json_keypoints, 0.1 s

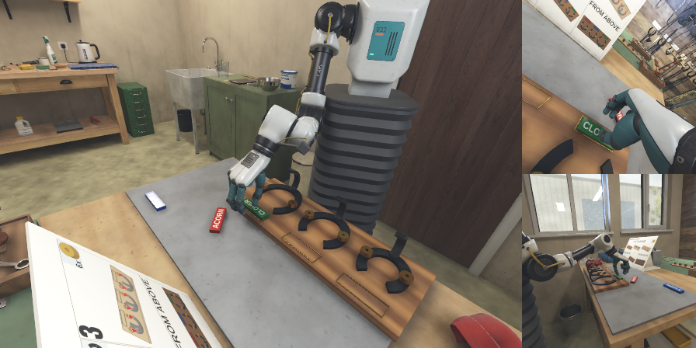R 536 -303 58, 0 0 -100, 83 -55 0, 29, tips 15 25 124, 24 69 126, 6 69 125, -10 41 65, -21 40 59. Base. Camera 1031 -159 447, -85 -20 -50, -25 97 5
{"arm": {"points": [536.2, -303.4, 178.0, 515.4, -289.7, 58.1, 556.6, -316.8, 58.0], "thumb": [14.9, 24.7, 124.1], "index": [23.9, 68.9, 125.6], "middle": [6.1, 69.1, 124.9], "ring": [-10.3, 40.8, 65.1], "little": [-21.3, 39.6, 58.6]}, "base": [0.0, 0.0, 0.000]}

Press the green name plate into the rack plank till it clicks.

{"arm": {"points": [535.2, -302.4, 172.2, 514.7, -288.9, 52.2, 555.7, -315.9, 52.2], "thumb": [14.7, 24.6, 124.2], "index": [23.9, 68.1, 125.6], "middle": [6.1, 68.7, 124.9], "ring": [-10.3, 39.9, 65.8], "little": [-21.4, 38.6, 59.5]}, "base": [-0.1, -0.1, 0.000]}
